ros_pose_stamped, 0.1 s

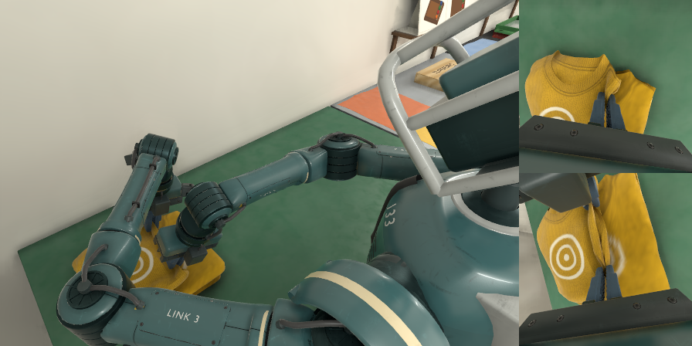R 434 257 64, 40 23 -89, -8 -96 -28, 6. L 561 246 61, 18 19 -97, -9 -97 -21, 6. Base. Camera -24 410 638, 61 -50 -62, -65 -76 -1
right_pose: {position: {x: 0.4341, y: 0.2567, z: 0.0635}, orientation: {x: -0.969, y: 0.069, z: -0.197, w: 0.133}}
right_gripper: {position: 0.0058}
left_pose: {position: {x: 0.5613, y: 0.2461, z: 0.0613}, orientation: {x: -0.990, y: 0.053, z: -0.085, w: 0.101}}
left_gripper: {position: 0.0057}
base: {forward: 0.0000, left: 0.0000, turn_left: 0.000}

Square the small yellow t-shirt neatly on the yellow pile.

right_pose: {position: {x: 0.4339, y: 0.2552, z: 0.0621}, orientation: {x: -0.969, y: 0.069, z: -0.195, w: 0.132}}
right_gripper: {position: 0.0047}
left_pose: {position: {x: 0.5617, y: 0.2449, z: 0.0599}, orientation: {x: -0.990, y: 0.054, z: -0.083, w: 0.101}}
left_gripper: {position: 0.0050}
